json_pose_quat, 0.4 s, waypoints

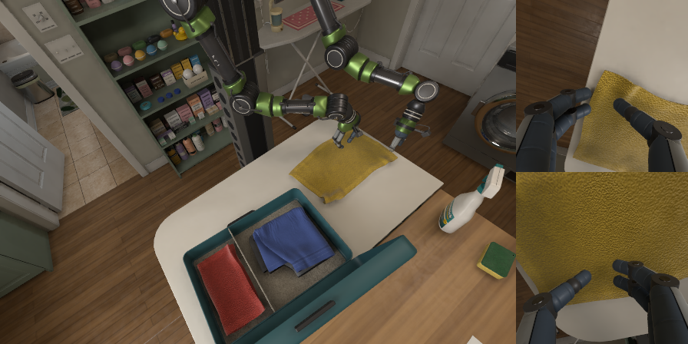R 462 130 67, 1 0 -100, -24 -97 0, 27, tips 0 -23 145, 12 22 146, -12 22 146. L 612 261 64, -4 2 -100, 18 -98 -3, 28, tips 0 23 145, 12 -22 146, -12 -21 146. Base. Camera 872 -524 895, -53 27 -81, 60 79 -13
{"right": {"position": [0.462, 0.130, 0.067], "rotation": [0.001, -0.993, 0.118, -0.007], "gripper": 0.027, "thumb": [0.000, -0.023, 0.145], "index": [0.012, 0.022, 0.146], "middle": [-0.012, 0.022, 0.146]}, "left": {"position": [0.612, 0.261, 0.064], "rotation": [0.011, -0.995, -0.093, 0.021], "gripper": 0.028, "thumb": [0.000, 0.023, 0.145], "index": [0.012, -0.022, 0.146], "middle": [-0.012, -0.021, 0.146]}, "base": [0.000, 0.000, 0.000]}

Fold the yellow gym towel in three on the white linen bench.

{"right": {"position": [0.436, 0.234, 0.055], "rotation": [0.003, -0.999, 0.033, -0.017], "gripper": 0.028, "index": [0.012, 0.022, 0.147]}, "left": {"position": [0.607, 0.261, 0.052], "rotation": [-0.001, -1.000, -0.011, 0.002], "thumb": [0.000, 0.023, 0.146], "index": [0.012, -0.021, 0.146], "middle": [-0.012, -0.022, 0.146]}}
